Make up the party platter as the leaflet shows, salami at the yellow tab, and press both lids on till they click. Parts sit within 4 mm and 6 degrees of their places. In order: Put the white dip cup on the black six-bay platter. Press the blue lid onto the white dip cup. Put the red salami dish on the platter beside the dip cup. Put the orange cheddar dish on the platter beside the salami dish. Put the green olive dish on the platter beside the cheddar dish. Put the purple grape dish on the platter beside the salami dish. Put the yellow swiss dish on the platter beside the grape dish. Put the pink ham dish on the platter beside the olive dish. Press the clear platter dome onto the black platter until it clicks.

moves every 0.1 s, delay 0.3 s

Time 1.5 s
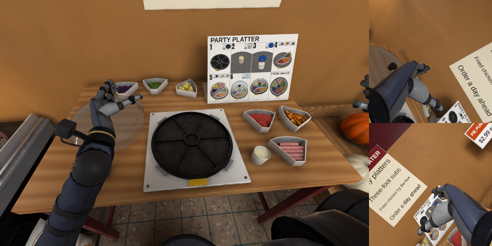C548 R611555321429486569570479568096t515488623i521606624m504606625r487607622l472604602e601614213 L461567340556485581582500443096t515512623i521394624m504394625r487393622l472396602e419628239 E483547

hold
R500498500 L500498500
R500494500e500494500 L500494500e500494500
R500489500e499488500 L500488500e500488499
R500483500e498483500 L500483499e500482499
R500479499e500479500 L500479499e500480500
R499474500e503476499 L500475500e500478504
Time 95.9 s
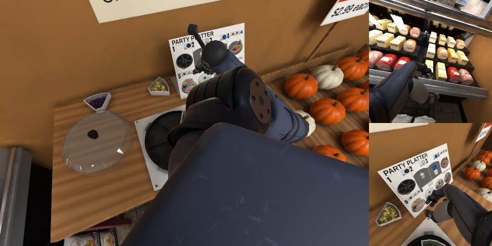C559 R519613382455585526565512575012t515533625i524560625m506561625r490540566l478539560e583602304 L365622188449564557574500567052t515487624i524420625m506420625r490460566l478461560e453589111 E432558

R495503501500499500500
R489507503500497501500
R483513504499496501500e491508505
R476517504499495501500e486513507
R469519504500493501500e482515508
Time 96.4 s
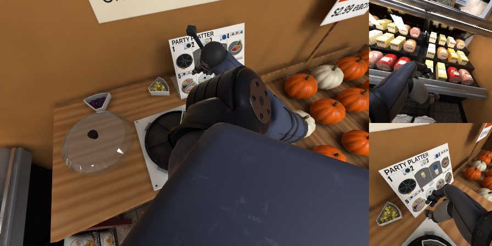C559 R516614382454585526564512576012t515533625i524560625m506561625r490540566l478539560e582602305 L365622188449564557574500567052t515487624i524420625m506420625r490460566l478461560e453589111 E432558

R461520504501491501500e478517510
R454522503501489500500e474518512
R448522502502487500500e470518513
R442520499503486499500e468517514
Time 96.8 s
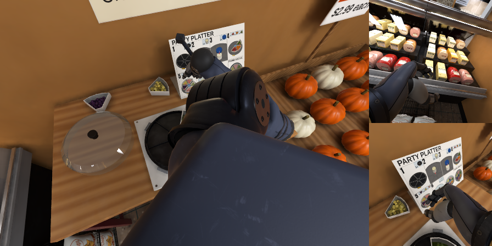C559 R503623384450584520555513582012t515533625i524560625m506561625r490540566l478539560e574609309 L365622188449564557574500567052t515487624i524420625m506420625r490460566l478461560e453589111 E432558

R437518496505484498500e465515515
R433515494507483498500e463513515
R431511490508482498500e462511516
R431507487510481497500
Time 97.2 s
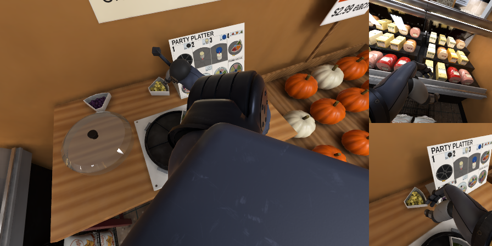C559 R477632384448585513536508593012t515533625i524560625m506561625r490540566l478539560e560616315 L365622188449564557574500567052t515487624i524420625m506420625r490460566l478461560e453589111 E432558

R432503486512481496500
R435499484513482496500
R440497483514482496500e466499514
R446495483514483497500e470496515
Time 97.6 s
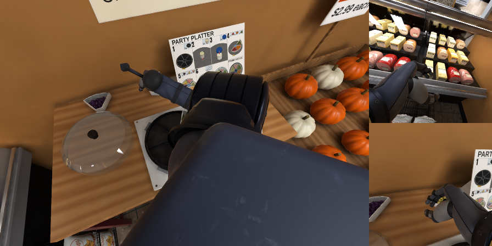C559 R447635379450586511509492599012t515533625i524560625m506561625r490540566l478539560e542620323 L365622188449564557574500567052t515487624i524420625m506420625r490460566l478461560e453589111 E432558

R452493484514485497500e473495513
R459493485513486497500e475495511
R466493486512488497500e479495509
R473494489510491498500e483495507
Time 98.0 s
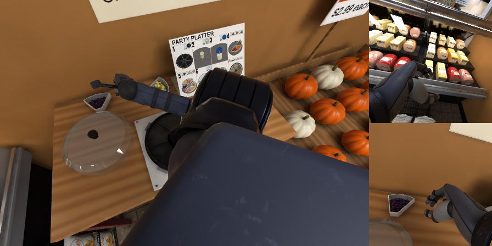C559 R422633372452586517483471594012t515533625i524560625m506561625r490540566l478539560e528619329 L365622188449564557574500567052t515487624i524420625m506420625r490460566l478461560e453589111 E432558

R480495492508493498500e488495506
R487497494506495499500e492497504
R494498497503497500500
R498499499
